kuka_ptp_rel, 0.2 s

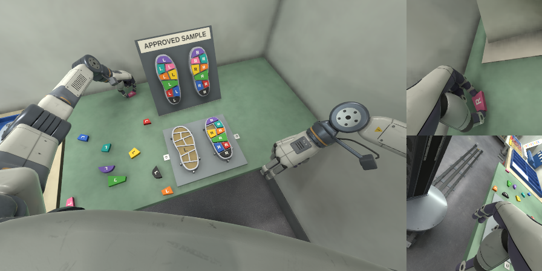R joints 66 63 -84 116 -70 68 104, 365 -188 107, 0 1 -100, -49 87 1, 86, tips 15 -4 124, 24 98 126, 6 98 126, -10 40 66, -22 39 60. L joints 51 40 -39 38 81 -53 -47, 681 462 17, 0 1 -100, -91 41 0, 16, tips 15 -26 124, 15 -69 125, 7 -44 72, -10 -40 63, -21 -39 57. Torso joints 728. Base. Head 10 57. Camera 119 12 625, 53 9 -84, 17 -99 0

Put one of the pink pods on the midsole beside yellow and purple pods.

R: PTP_REL {A1 0.00, A2 0.03, A3 0.00, A4 0.05, A5 -0.01, A6 -0.01, A7 0.02}
R: GRIP(86.6)
L: PTP_REL {A1 0.84, A2 2.11, A3 -2.93, A4 3.35, A5 1.32, A6 -0.35, A7 3.02}
L: GRIP(0.3)
L: SET_index({index_x -0.4, index_y 1.4, index_z 0.2})
L: SET_middle({middle_x 0.1, middle_y -0.1, middle_z -2.6})
L: SET_ring({ring_x 0.1, ring_y 0.0, ring_z -2.6})
L: SET_little({little_x 0.5, little_y -1.0, little_z -1.4})
